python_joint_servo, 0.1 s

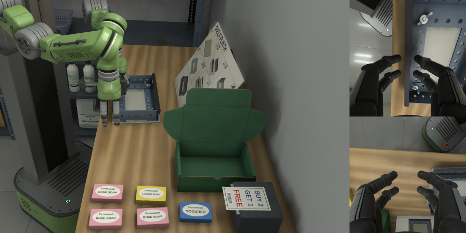R joints -3 -1 46 67 122 146 -7, 520 -175 95, 0 0 -100, -66 75 0, 39, tips 19 -28 147, 18 28 147, -18 28 147, -18 -28 147. L joints -34 -18 50 75 129 138 24, 386 -14 51, -2 -1 -100, 75 67 -2, 25, tips 18 20 146, 18 -21 146, -18 -22 146, -18 20 146. Torso joints 843. Base. Camera 1151 -818 791, -42 68 -61, 82 56 6
right.servo_j([-0.052, -0.014, 0.796, 1.170, 2.123, 2.545, -0.116])
right.gripper.move(0.039)
right.move_thumb(0.019, -0.028, 0.147)
right.move_index(0.018, 0.028, 0.147)
right.move_middle(-0.018, 0.028, 0.147)
right.move_ring(-0.018, -0.028, 0.147)
left.servo_j([-0.593, -0.310, 0.877, 1.308, 2.251, 2.403, 0.416])
left.gripper.move(0.025)
left.move_thumb(0.018, 0.020, 0.146)
left.move_index(0.018, -0.021, 0.146)
left.move_middle(-0.018, -0.022, 0.146)
left.move_ring(-0.018, 0.020, 0.146)
torso.move(0.843)
base.move(0.000, 0.000, 0.000)

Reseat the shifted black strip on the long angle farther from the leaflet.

right.servo_j([-0.053, -0.013, 0.795, 1.170, 2.123, 2.544, -0.116])
right.move_ring(-0.018, -0.028, 0.146)
left.servo_j([-0.593, -0.323, 0.920, 1.301, 2.215, 2.450, 0.381])
left.gripper.move(0.027)
left.move_thumb(0.018, 0.021, 0.146)
left.move_index(0.018, -0.022, 0.147)
left.move_ring(-0.018, 0.022, 0.147)
